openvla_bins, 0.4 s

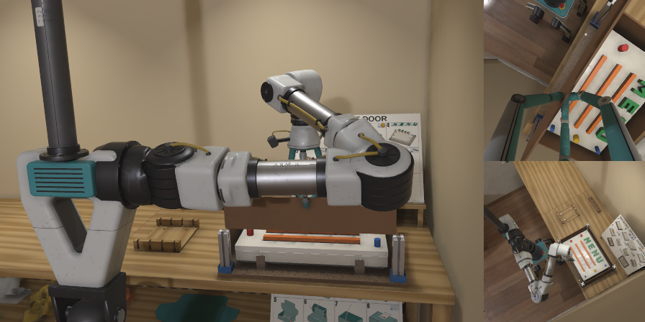R 162 106 1169, 7 97 25, 22 -26 94, 0, tips 0 -7 198, 3 4 199, -4 4 199. Base. Camera 609, -6 -97 -25

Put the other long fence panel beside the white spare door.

127 135 131 129 129 126 57 128 128 128 128 128 128 128 128 128 128 128 128
